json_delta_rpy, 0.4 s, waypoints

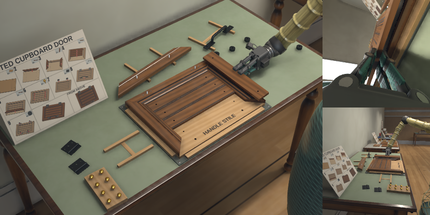R 636 -417 58, 24 96 -14, -4 -14 -99, 12. Base. Camera -38 1002 1361, 43 -56 -70, -79 -62 1

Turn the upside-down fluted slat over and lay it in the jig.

{"arm": {"position": {"x": -0.5, "y": 0.4, "z": 15.0}, "rotation": {"roll": 0.3, "pitch": -0.4, "yaw": 0.5}, "grip": 0.00}}
